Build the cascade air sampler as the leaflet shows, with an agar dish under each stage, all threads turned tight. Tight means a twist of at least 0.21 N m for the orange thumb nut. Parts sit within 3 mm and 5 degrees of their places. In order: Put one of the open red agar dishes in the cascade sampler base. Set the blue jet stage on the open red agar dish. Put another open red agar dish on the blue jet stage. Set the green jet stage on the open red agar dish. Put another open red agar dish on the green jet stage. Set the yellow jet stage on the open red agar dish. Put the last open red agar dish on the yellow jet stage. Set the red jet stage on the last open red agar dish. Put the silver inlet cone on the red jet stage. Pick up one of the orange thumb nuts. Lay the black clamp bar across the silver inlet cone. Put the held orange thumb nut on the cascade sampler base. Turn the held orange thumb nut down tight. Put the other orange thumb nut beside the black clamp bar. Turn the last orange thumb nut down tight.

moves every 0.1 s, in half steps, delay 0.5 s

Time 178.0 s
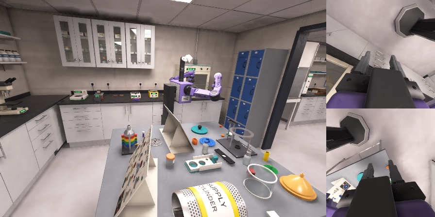C518 R665585645500600500600500498044e640570578 L624585797500600500422500437058e556565824

B571499488
B568499489
B564499490
B559500491
B554500492
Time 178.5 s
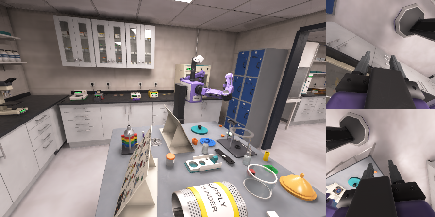C518 R700585652500600500600500494044e672570586 L666585806500600500419500441058e599565836

B548500492
B542500491
B534500494
B527500495
B520500496
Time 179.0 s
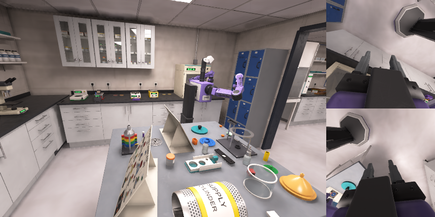C518 R731585657500600500600500490044e699570591 L702585812500600500417500444058e635565844

B512500497
hold
B503500496
B505500491
B509500485
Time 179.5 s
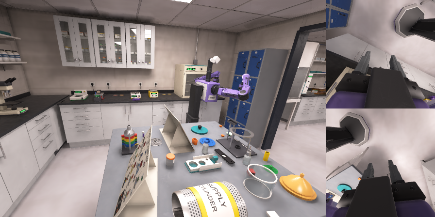C518 R748585659500600500599500488044e713570594 L722586814500600500416500446058e654565848

B513500480
B517499475
B521499469
L501500498 B524499465
R500500497 B527499461
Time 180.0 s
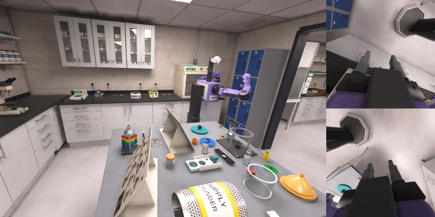C518 R749585658500600500599500486044e713570593 L726585814500600500415500447058e660565848

B530499455
B534498450
R501502498 L504500498 B538498445
B540498441
B543497438
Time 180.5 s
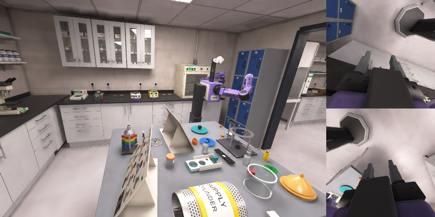C518 R753585649500600500597500476044e710570588 L747585806500600500410500456058e686565847

B545497433
B548497430
R500500497 B550497427
R500500497500502500500 B552496422
L501500496 B554496419
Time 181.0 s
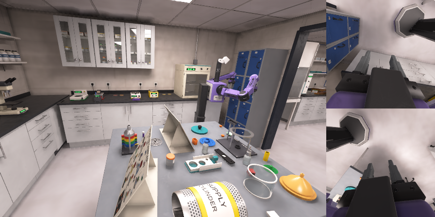C518 R757585631500600500591500458044e702570580 L782585787500600500403500474058e732564839

B556495417
B558495416
B559495414
B560495414
B560495411
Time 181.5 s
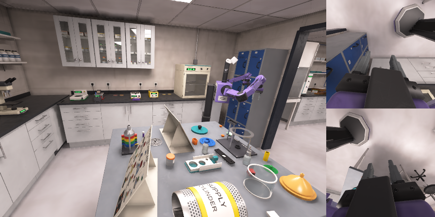C518 R757585607500600500576500435044e691570571 L822585751500600500400500500058e788564813

B561494409
B561494409
B562494409
B561494411
R497500500 B561494411
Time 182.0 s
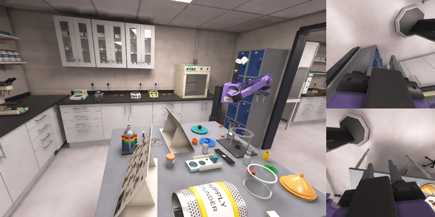C518 R750585580500600500553500415044e675570566 L855585697500600500405500531058e843564766

B561494412
B560494413
B559494414
B558495417
B556495420
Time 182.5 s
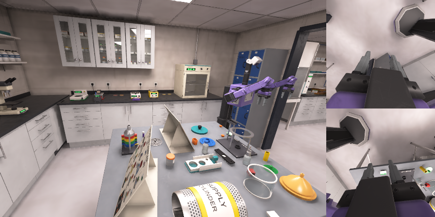C518 R733585555500600500522500402044e658570566 L871585631500600500420500560058e881564700

B554495422
B553495424
B551496430
B549496433
R500500500 B546497437
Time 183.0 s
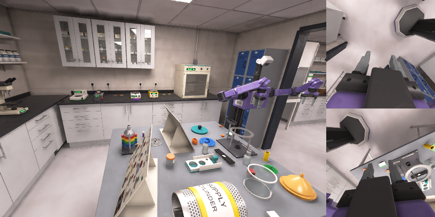C518 R710585537500600500490500400044e642570571 L864585566500600500443500582058e896564629

L500498503 B544497440
B540497445
B538498448
B535498454
B532498458
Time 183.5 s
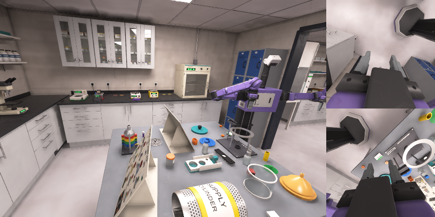C518 R685585528500600500463500407044e630570580 L842585513500600500468500595058e891564567

L502500501 B528499462
B525499469
B522499473
B519499476
L503500502 B515500482
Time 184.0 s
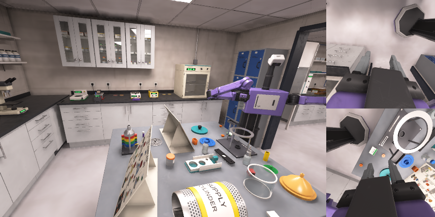C518 R666585526500600500445500417044e623570588 L817585479500600500488500599058e876564523

R503500500500498500500 B511500486
B507500489
hold
R502498501 B501500494
B500500489
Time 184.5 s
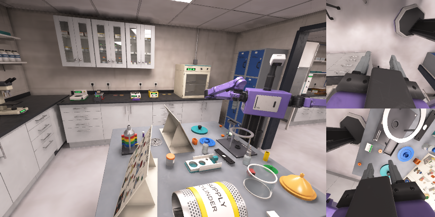C518 R655585526500600500435500424044e620570591 L799585462500600500500500600058e864564501

B500500479
R497500500 B500500469
B500500460
L496498502 B500500452
B500500445
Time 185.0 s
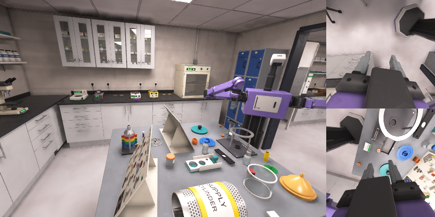C518 R653585526500600500434500425044e619570593 L796585459500600500502500600058e862565496

R500500503 B500500437
L498500499 B499500431
B499500425
B500500421
R500500503500502500500 B500500417
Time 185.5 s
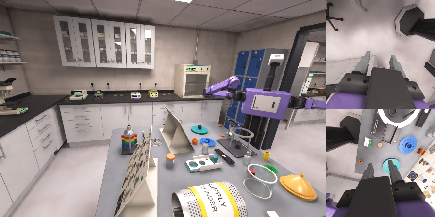C518 R647585540500600500425500434044e622570612 L779585455500600500515500599058e848564482

R499500502 L499500502 B499500415
B499500413
B500500413
B500500414
B499500416
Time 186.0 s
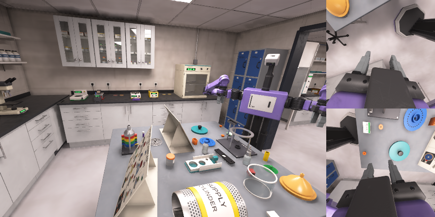C518 R639585569500600500411500455044e635570647 L746585453500600500540500592058e818564461

B499500419
B499499423
B500499428
B500499435
B499499442
